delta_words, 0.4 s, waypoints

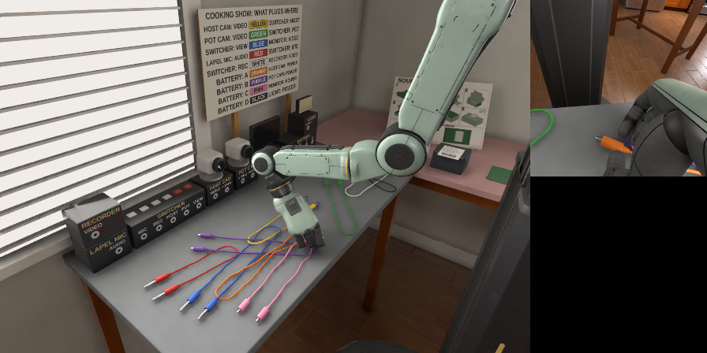R 139 623 763, 31 92 25, 34 14 -93, 10, tips 23 36 129, 24 77 130, 8 52 90, -13 49 79. Base. Camera 635, 0 48 88, 100 -1 0

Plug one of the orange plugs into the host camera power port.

R right 6 down 15 away 1 tipnear 1 cw 1 tipright 1 close 1t500499500i500500500m500501500r500500501 B500500500
